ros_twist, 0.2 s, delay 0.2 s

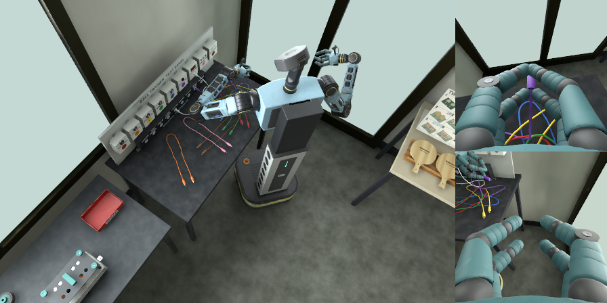R 385 -349 255, 58 70 -42, 77 -64 0, 22, tips 19 -19 131, 19 19 131, -19 19 131, -19 -19 131. L 462 75 171, 42 -74 -53, -87 -50 0, 0, tips 19 2 131, 19 -7 132, -19 -8 130, -19 8 130. Base. Camera -833 588 1731, 43 -14 -89, -25 -97 3

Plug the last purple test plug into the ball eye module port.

right_twist: {linear: {x: 0.000, y: 0.000, z: 0.000}, angular: {x: 0.00, y: 0.00, z: 0.00}}
right_gripper: {position: 0.022}
right_thumb: {thumb_x: 0.000, thumb_y: 0.000, thumb_z: 0.000}
right_index: {index_x: 0.000, index_y: 0.000, index_z: 0.000}
right_middle: {middle_x: 0.000, middle_y: 0.000, middle_z: 0.000}
right_ring: {ring_x: 0.000, ring_y: 0.000, ring_z: 0.000}
left_twist: {linear: {x: 0.048, y: 0.012, z: 0.036}, angular: {x: -0.14, y: -0.18, z: 0.68}}
left_gripper: {position: 0.000}
left_thumb: {thumb_x: 0.000, thumb_y: 0.000, thumb_z: 0.000}
left_index: {index_x: 0.000, index_y: 0.000, index_z: 0.000}
left_middle: {middle_x: 0.000, middle_y: 0.000, middle_z: 0.000}
left_ring: {ring_x: 0.000, ring_y: 0.000, ring_z: 0.000}
cmd_vel: {linear: {x: 0.000, y: 0.000}, angular: {z: 0.00}}
